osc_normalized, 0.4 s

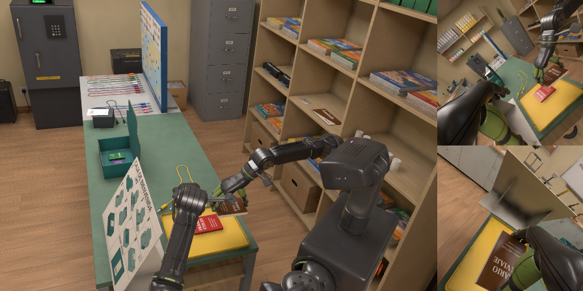R 458 -98 1009, 3 2 -100, 58 81 3, 96, tips 16 -18 121, 21 109 123, 4 108 124, -13 108 121, -28 102 104. L 433 149 1167, 16 -18 -97, -70 67 -24, 96, tips 15 10 124, 21 -103 125, 4 -103 125, -13 -104 122, -27 -99 105. Base. Camera -92 778 1899, 50 -69 -52, -78 -62 7

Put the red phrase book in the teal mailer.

[0.004, -0.367, 0.361, 0.060, -0.040, -0.042, -1.00, 0.000, 0.000, 0.000, 0.000, 0.000, 0.000, 0.000, 0.000, 0.000, 0.000, 0.000, 0.000, 0.000, 0.000, 0.000, 0.212, -0.501, -0.218, 0.089, 0.110, 0.108, -1.00, 0.000, 0.000, 0.000, 0.000, 0.000, 0.000, 0.000, 0.000, 0.000, 0.000, 0.000, 0.000, 0.000, 0.000, 0.000, 0.000, 0.000, 0.000]
